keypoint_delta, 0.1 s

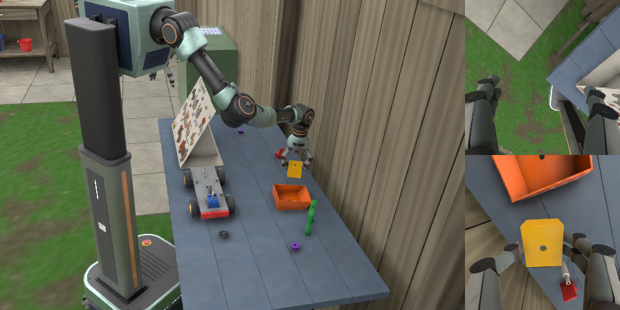R 293 898 1451, 0 100 0, -98 0 19, 50, tips 0 -33 145, 12 34 146, -12 34 146. L -337 788 2078, 0 100 0, 79 0 -61, 126, tips 0 75 145, 12 -74 147, -12 -74 147. Base. Camera 1778, 2 51 86, 100 -4 0

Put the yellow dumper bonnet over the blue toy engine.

R483454493477501483521501516t500522494i500482496m500482496 L500500500 B500500500
